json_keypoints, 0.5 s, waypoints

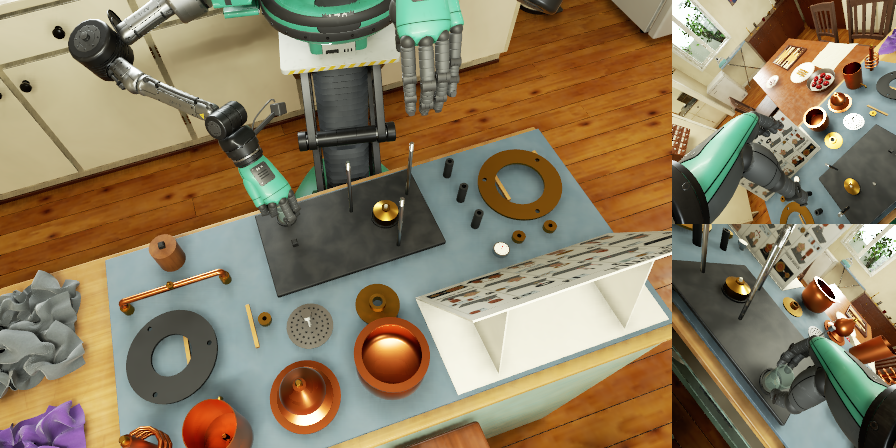R 419 -157 59, 2 2 -100, 83 55 2, 32, tips 15 23 124, 24 70 126, 6 69 125, -10 42 56, -22 42 51. L 494 70 460, 0 0 -100, -100 0 0, 96, tips 15 12 123, 21 -106 124, 4 -106 125, -13 -107 122, -28 -104 102. Base. Camera 997 -41 929, -52 -1 -85, 9 99 -7
{"right": {"points": [417.2, -158.9, 179.3, 397.8, -171.5, 58.7, 441.2, -142.6, 60.0], "thumb": [14.9, 22.6, 124.4], "index": [23.7, 70.2, 125.6], "middle": [5.9, 69.2, 125.3], "ring": [-10.0, 42.0, 56.1], "little": [-22.0, 42.3, 50.7]}, "left": {"points": [494.6, 70.1, 579.9, 436.2, 69.9, 460.1, 552.2, 69.8, 459.7], "thumb": [15.1, 12.0, 123.1], "index": [21.1, -105.7, 124.2], "middle": [4.0, -106.2, 125.3], "ring": [-12.5, -106.9, 121.5], "little": [-28.1, -104.4, 102.2]}, "base": [0.0, 0.0, 0.000]}

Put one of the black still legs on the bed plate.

{"right": {"points": [417.1, -159.1, 178.7, 391.0, -176.1, 57.9, 447.7, -138.4, 59.5], "thumb": [14.8, 15.3, 124.4], "index": [23.6, 78.5, 125.6], "middle": [5.9, 78.5, 125.3], "ring": [-10.0, 40.0, 60.9], "little": [-22.0, 40.8, 53.7]}, "left": {"points": [494.7, 69.8, 580.0, 436.3, 69.6, 460.2, 552.3, 69.5, 459.8]}}
